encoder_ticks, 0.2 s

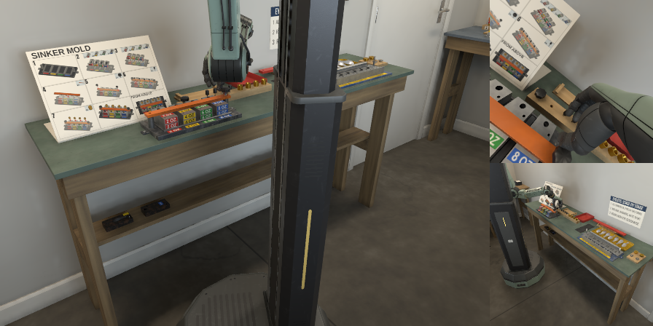R joints 101 10 92 26 -73 -44, 82 -538 956, 1 -2 -100, 53 -84 2, 37, tips 25 30 148, 31 86 150, 8 86 150, -13 48 80. Torso joints 832. Base. Camera 127 900 1420, -9 -87 -49, -99 11 -1
3195,2158,3094,2347,1213,1543,37,25,30,148,31,86,150,8,86,150,-13,48,80,832,0,0,2048

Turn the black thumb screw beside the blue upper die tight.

3225,2171,3077,2367,1196,1501,37,17,31,148,31,87,150,8,86,150,-13,49,79,832,0,0,2048
